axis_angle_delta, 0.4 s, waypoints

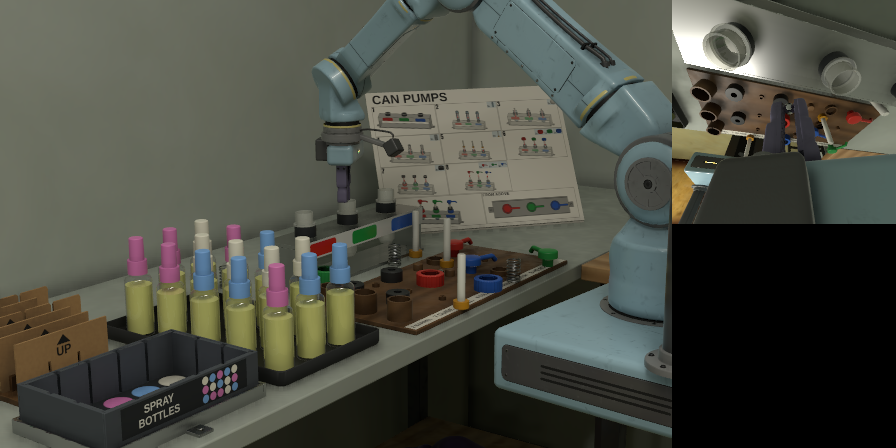R 662 -29 925, 0 0 -100, 52 -85 0, 11. Base. Camera -595 1309 1298, 67 -71 -22, -73 -69 -2

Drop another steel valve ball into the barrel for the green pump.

position: 3.7 -4.6 0.1; rotation: 0.00 0.02 -1.00 6.7; gripper: 0.8
base: 0.0 0.0 0.0
